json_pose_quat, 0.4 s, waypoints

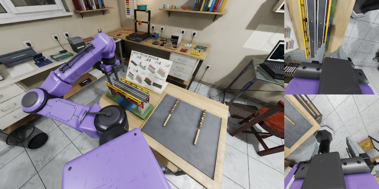R 397 -256 343, 0 0 -100, -1 -100 0, 94. L 154 550 284, 0 0 -100, -89 -45 0, 42. Head 62 47. Camera 87 71 649, 32 60 -73, 88 -47 0
{"right": {"position": [0.397, -0.256, 0.343], "rotation": [0.002, -1.000, 0.005, 0.000], "gripper": 0.094}, "left": {"position": [0.154, 0.550, 0.284], "rotation": [0.000, -0.852, 0.524, -0.002], "gripper": 0.042}, "head": [1.083, 0.819]}

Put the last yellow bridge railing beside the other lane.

{"done": true}
